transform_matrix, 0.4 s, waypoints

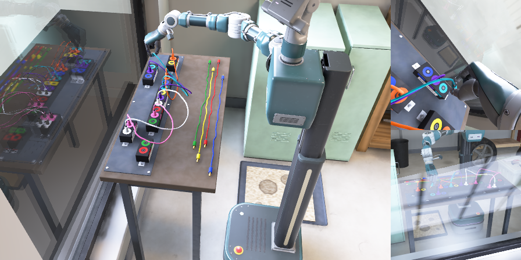R 671 -497 127, 6 -13 -99, 97 25 3, 1, tips 14 35 125, 17 58 127, 6 45 63, -10 43 56, -22 42 51. Base. Camera 196 1061 1120, 12 -72 -69, -99 -16 0
matrix: -0.247 0.967 0.063 0.671 0.959 0.254 -0.127 -0.497 -0.139 0.029 -0.990 0.127; gripper: 0.001; thumb: 0.014 0.035 0.125; index: 0.017 0.058 0.127; middle: 0.006 0.045 0.063; ring: -0.010 0.043 0.056; little: -0.022 0.042 0.051
base: 0.000 0.000 0.000

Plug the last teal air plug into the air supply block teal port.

matrix: 0.136 0.990 0.037 0.678 0.968 -0.141 0.210 -0.501 0.213 0.008 -0.977 0.144; gripper: 0.000; thumb: 0.016 0.050 0.120; index: 0.019 0.042 0.121; little: -0.021 0.041 0.051
